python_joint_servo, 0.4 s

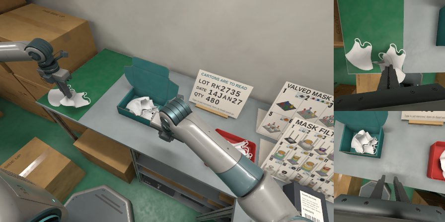R joints 108 59 -96 130 95 -79 67, 500 -245 161, 20 15 -97, 9 -99 -14, 31. L joints 87 62 -78 125 94 -98 75, 482 319 107, 0 0 -100, 19 -98 0, 3. Torso joints 657. Base. Camera 213 -359 750, 55 23 -80, 47 -88 7
right.servo_j([1.889, 1.038, -1.671, 2.277, 1.666, -1.387, 1.173])
right.gripper.move(0.031)
left.servo_j([1.517, 1.079, -1.363, 2.184, 1.639, -1.717, 1.302])
left.gripper.move(0.003)
torso.move(0.657)
base.move(0.000, 0.000, 0.000)

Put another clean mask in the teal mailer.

right.servo_j([1.889, 1.039, -1.675, 2.277, 1.664, -1.383, 1.173])
left.servo_j([1.587, 0.934, -1.358, 2.108, 1.691, -1.772, 1.156])
left.gripper.move(0.006)
